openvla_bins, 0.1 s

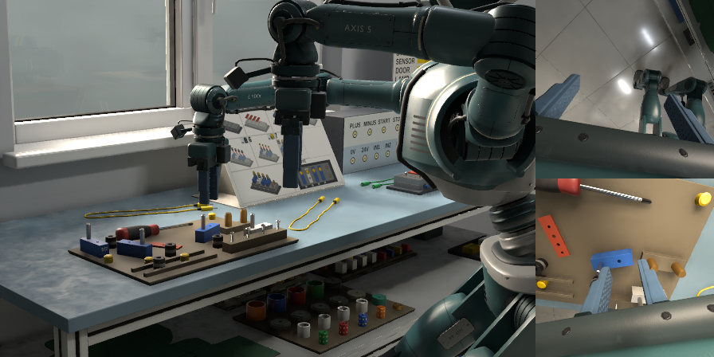R -127 38 1653, -2 98 21, 35 -19 92, 35. L 36 -12 1107, -1 98 21, 8 -20 98, 110. Base. Camera 475, 1 -98 -21

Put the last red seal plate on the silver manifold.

128 128 128 128 128 128 81 128 128 128 128 128 128 255 132 133 128
